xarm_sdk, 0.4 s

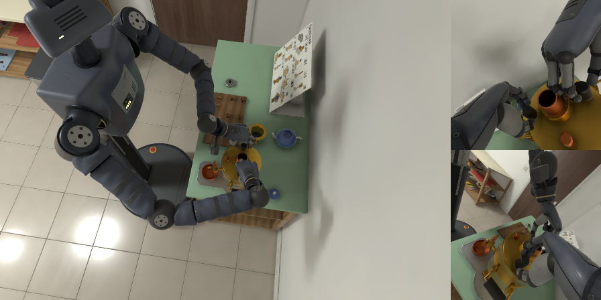R 545 -113 255, -8 19 -98, -39 90 21, 29, tips 15 25 124, 24 69 125, 7 68 126, -10 40 65, -22 39 59. L 536 10 255, 20 5 -98, -95 -23 -21, 29, tips 14 -25 124, 24 -69 125, 6 -69 126, -10 -42 64, -21 -40 59. Base. Camera 542 -484 1313, -7 40 -92, 98 19 1
right.set_servo_cartesian([545.5, -113.0, 254.9, 167.8, 0.0, -156.7])
right.set_gripper_position(253)
right.move_thumb(15.0, 24.8, 124.2)
right.move_index(23.6, 68.6, 125.4)
right.move_middle(6.7, 68.3, 125.7)
right.move_ring(-9.7, 40.4, 65.1)
right.move_little(-21.7, 38.8, 58.9)
left.set_servo_cartesian([535.7, 10.2, 254.9, -168.0, -0.1, -76.5])
left.set_gripper_position(256)
left.move_thumb(14.5, -25.0, 124.0)
left.move_index(23.5, -68.7, 125.2)
left.move_middle(6.5, -69.2, 125.5)
left.move_ring(-10.3, -41.6, 64.5)
left.move_little(-21.5, -40.1, 58.7)
base.move(0.0, 0.0, 0.0)

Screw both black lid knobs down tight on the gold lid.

right.set_servo_cartesian([545.7, -112.2, 254.8, 167.8, 0.0, -157.2])
right.set_gripper_position(178)
right.move_thumb(15.0, 28.9, 124.2)
right.move_index(23.7, 65.2, 125.6)
right.move_middle(6.7, 63.3, 125.7)
right.move_ring(-9.7, 40.4, 66.1)
right.move_little(-20.7, 38.8, 59.9)
left.set_servo_cartesian([535.7, 11.2, 255.0, -167.9, -0.1, -77.0])
left.set_gripper_position(200)
left.move_thumb(15.0, -25.8, 124.0)
left.move_index(23.5, -64.7, 125.2)
left.move_middle(6.5, -65.8, 125.9)
left.move_ring(-9.8, -40.6, 65.9)
left.move_little(-20.9, -39.1, 59.2)
